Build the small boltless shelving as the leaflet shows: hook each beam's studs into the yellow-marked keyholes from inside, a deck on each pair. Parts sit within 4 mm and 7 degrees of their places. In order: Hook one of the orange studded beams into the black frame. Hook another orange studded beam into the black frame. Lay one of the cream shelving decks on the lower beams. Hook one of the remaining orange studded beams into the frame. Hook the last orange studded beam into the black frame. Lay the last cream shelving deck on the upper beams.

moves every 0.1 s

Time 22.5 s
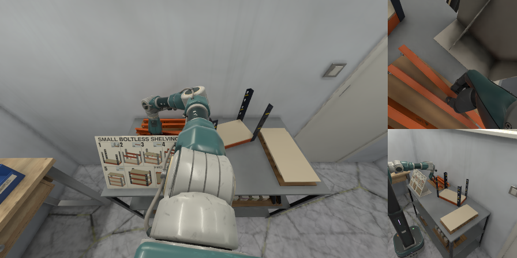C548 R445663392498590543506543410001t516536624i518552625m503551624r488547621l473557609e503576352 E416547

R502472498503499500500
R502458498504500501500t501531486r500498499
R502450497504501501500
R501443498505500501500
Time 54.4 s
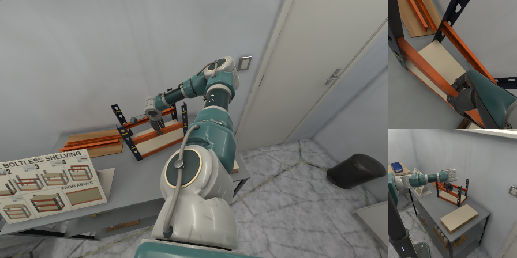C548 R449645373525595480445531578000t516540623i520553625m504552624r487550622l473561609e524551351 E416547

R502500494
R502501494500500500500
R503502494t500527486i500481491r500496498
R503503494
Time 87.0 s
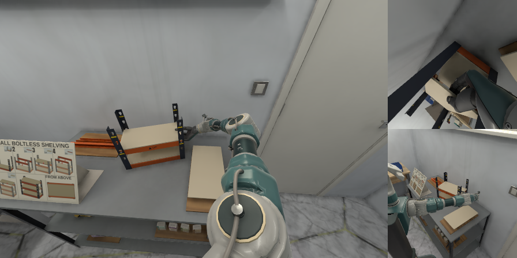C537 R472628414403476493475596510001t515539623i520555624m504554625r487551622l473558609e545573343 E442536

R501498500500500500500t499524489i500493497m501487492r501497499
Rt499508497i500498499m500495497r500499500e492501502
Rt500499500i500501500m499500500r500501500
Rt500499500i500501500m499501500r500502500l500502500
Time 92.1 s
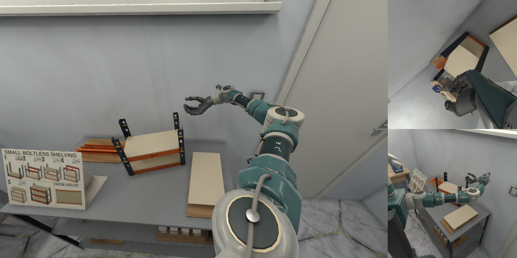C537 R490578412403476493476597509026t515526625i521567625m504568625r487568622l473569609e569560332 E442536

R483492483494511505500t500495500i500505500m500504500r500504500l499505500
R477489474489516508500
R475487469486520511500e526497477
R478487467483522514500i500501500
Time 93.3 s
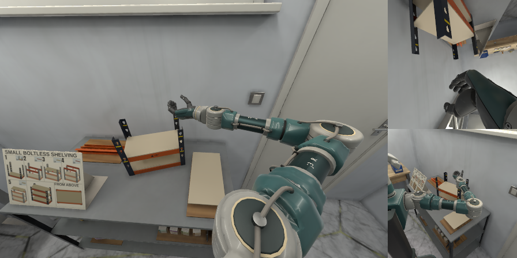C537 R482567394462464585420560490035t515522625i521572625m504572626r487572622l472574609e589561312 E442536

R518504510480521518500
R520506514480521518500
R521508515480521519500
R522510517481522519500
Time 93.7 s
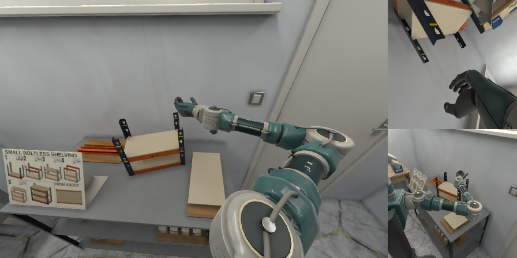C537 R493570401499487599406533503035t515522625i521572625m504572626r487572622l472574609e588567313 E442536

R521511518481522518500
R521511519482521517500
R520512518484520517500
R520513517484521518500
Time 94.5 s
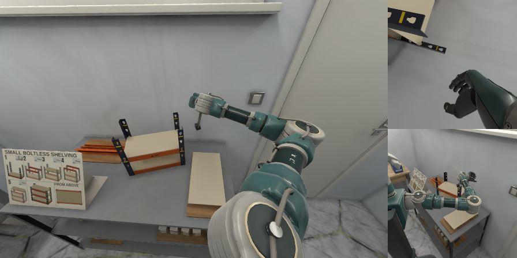C537 R512585416548551571418497557035t515522625i521572625m504572626r487572622l472574609e578567324 E442536

R511512511484524519500
R508511509484524519500
R505509507484524518500
R502507504484523518500
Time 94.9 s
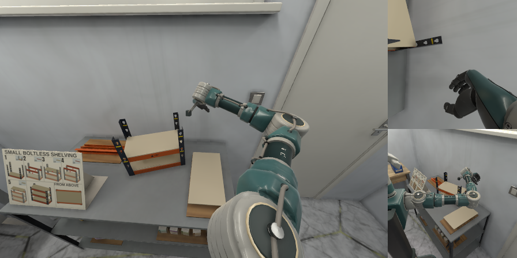C537 R516591420549579536445496583035t515522625i521572625m504572626r487572622l472574609e571564331 E442536

R499506502484523518500
R496504501484523517500
R494502499485522516500
R491500497484521516500
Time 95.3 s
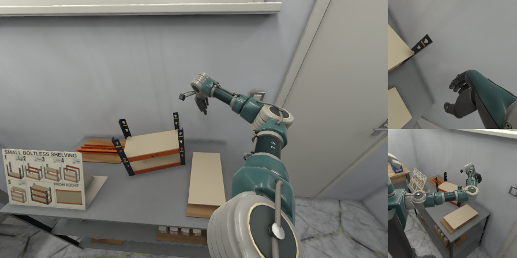C537 R514594419532595500476508597035t515522625i521572625m504572626r487572622l472574609e562561336 E442536

R488498495483521516500
R487496494485520515500e478489510
R488496494487517513500e482489507
R491496495490513510500
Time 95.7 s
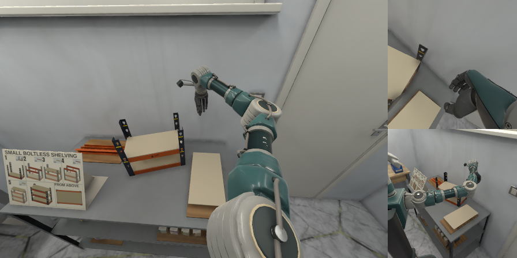C537 R507594416506596472501528596035t515522625i521572625m504572626r487572622l472574609e554557340 E442536

R494497496493508506500
R497498496497504503500
hold
R501499498500500500500
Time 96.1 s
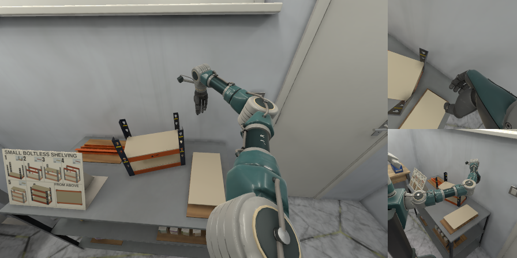C537 R505593415497594466506535594035t515522625i521572625m504572626r487572622l472574609e552556341 E442536

hold
hold
hold
hold
B501501500
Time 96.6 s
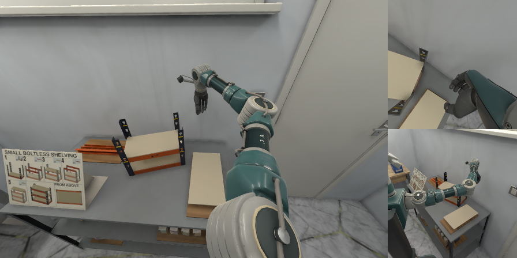C537 R505594416498594465506535594035t515522625i521572625m504572626r487572622l472574609e552556341 E442536

B504503500
B509505500
B514507500
B518510500
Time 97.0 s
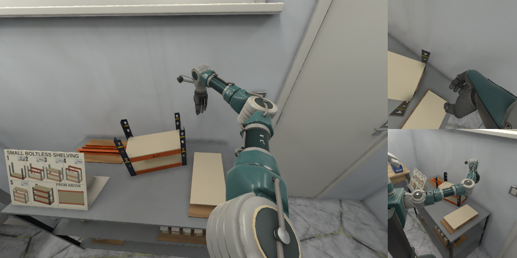C537 R505593416497594465506535594035t515522625i521572625m504572626r487572622l472574609e551556341 E442536

B523513501
B527515501
B531517500
B535519500
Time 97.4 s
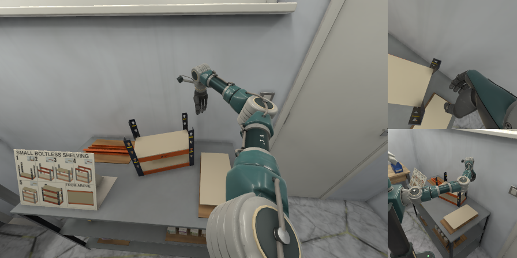C537 R505593416498594465506535594035t515522625i521572625m504572626r487572622l472574609e551556341 E442536

B538521500
B542523501
B545525501
B548526501
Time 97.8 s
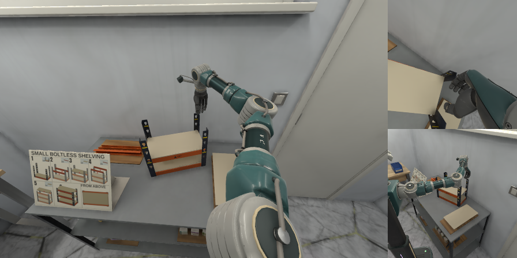C537 R505593416498594465506535594035t515522625i521572625m504572626r487572622l472574609e551556341 E442536

B550528500
B552529500
B554530500
B556531501
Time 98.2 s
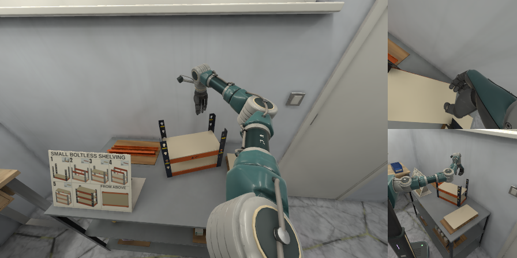C537 R505593416498594465506535594035t515522625i521572625m504572626r487572622l472574609e552556341 E442536

B557532501
B558532501
B558532501
B558532500
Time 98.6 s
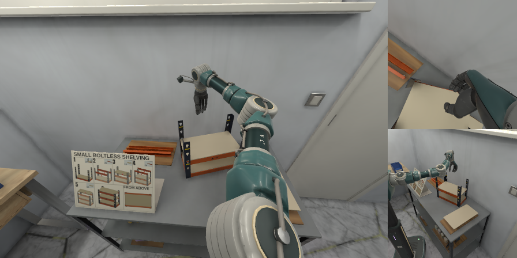C537 R505593416498594465506535594035t515522625i521572625m504572626r487572622l472574609e552556341 E442536

B558532500
B558532501
B556531501
B555530501
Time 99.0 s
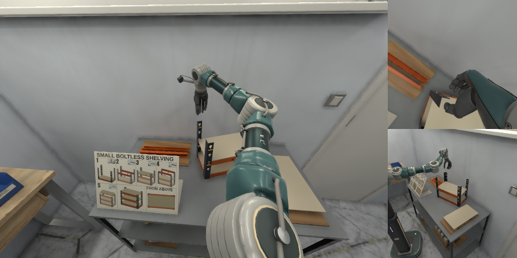C537 R505593416498594465506535594035t515522625i521572625m504572626r487572622l472574609e552556341 E442536

B553529500
B551528500
B548527500
B546525501
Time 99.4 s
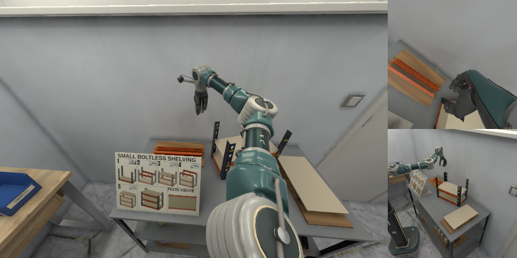C537 R506594416498594465506535594035t515522625i521572625m504572626r487572622l472574609e552556341 E442536

B543524501
B539522500
B535520500
B532517500
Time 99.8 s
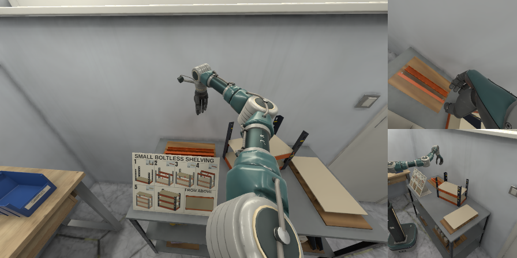C537 R506593416498594465506535594035t515522625i521572625m504572626r487572622l472574609e553556341 E442536

B528515501
B524513500
B519511500
B514508500
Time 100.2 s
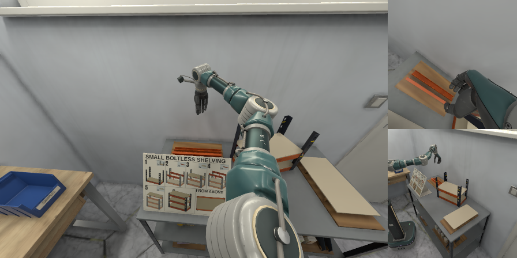C537 R506594416498594465506535594035t515522625i521572625m504572626r487572622l472574609e553556341 E442536

B510506500
B506503500
hold
hold
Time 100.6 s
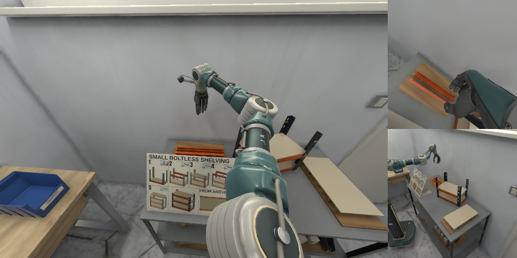C537 R506593416498594465506535594035t515522625i521572625m504572626r487572622l472574609e553556341 E442536

hold
hold
hold
R501510498
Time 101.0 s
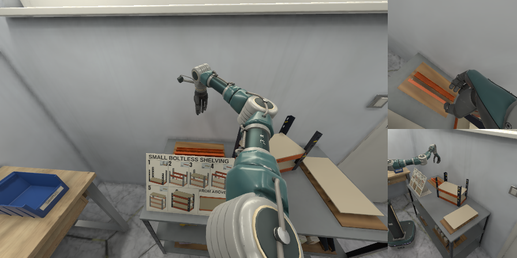C537 R505593416498594465506535594035t515522625i521572625m504572626r487572622l472574609e552556341 E442536

R503522499
R505535500501501500500
R505544501
R505550501502500500500
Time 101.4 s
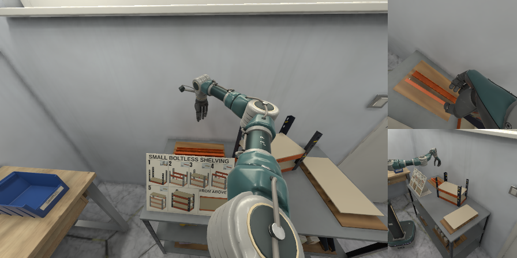C537 R507608416498594466507534594035t515522625i521572625m504572626r487572622l472574609e554559340 E442536

R505552501
R506552501502501500500
R506552501
R505551501502501500500
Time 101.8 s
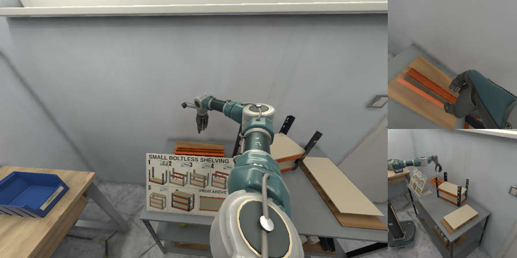C537 R509632418498595467507533594035t515522625i521572625m504572626r487572622l472574609e554562341 E442536

R504548501
R503543500
R502538499501500500500e482508507
R502532499e482508506
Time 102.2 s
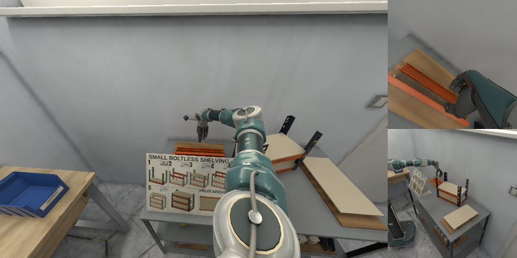C537 R510652418498595468508532594035t515522625i521572625m504572626r487572622l472574609e548565343 E442536

R501526499502500500500e484508505
R501519498
R500510498
R500504497
